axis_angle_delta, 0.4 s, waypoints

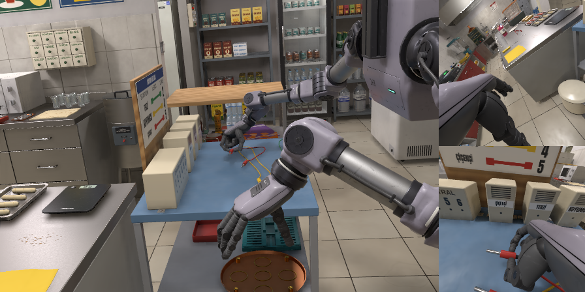R 447 -661 46, 13 46 -88, 92 -38 -6, 3, tips 16 32 108, 22 56 109, 5 45 63, -12 42 57, -28 40 51. L 413 289 186, 0 0 -100, -100 0 0, 96, tips 15 12 123, 26 -105 124, 5 -106 125, -16 -106 122, -40 -102 103. Base. Camera 445 977 596, 3 -95 -30, -100 0 -9

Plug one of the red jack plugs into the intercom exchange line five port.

right position: 3.0 2.3 2.0; rotation: 0.01 0.11 -0.99 14.5; gripper: 0.0; thumb: 0.3 1.8 -0.7; index: -0.1 -1.6 -0.9; middle: 0.0 0.0 0.0; ring: 0.0 0.0 0.0; little: 0.0 0.1 0.0
left position: 0.0 0.0 0.0
base: 0.0 0.0 0.0
